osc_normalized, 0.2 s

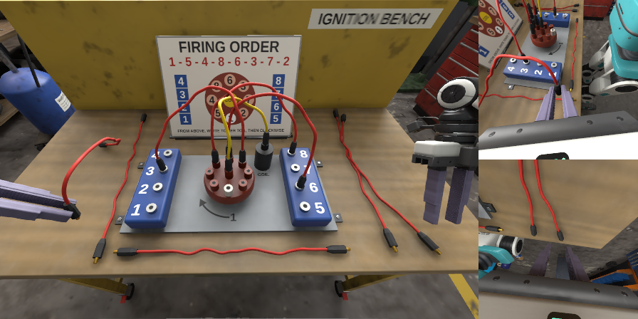R 326 -446 82, -64 -1 -77, 2 -100 0, 38. L 317 339 138, 12 -64 -76, -96 -27 8, 16. Base. Head 0 50. Camera 147 0 493, 64 0 -77, 0 -100 0

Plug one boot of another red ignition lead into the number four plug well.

[0.000, 0.000, 0.000, 0.000, 0.000, 0.000, 0.40, 0.269, -0.199, 0.004, -0.049, -0.054, -0.040, 1.00, 0.000, 0.000, 0.000, 0.000, 0.000]
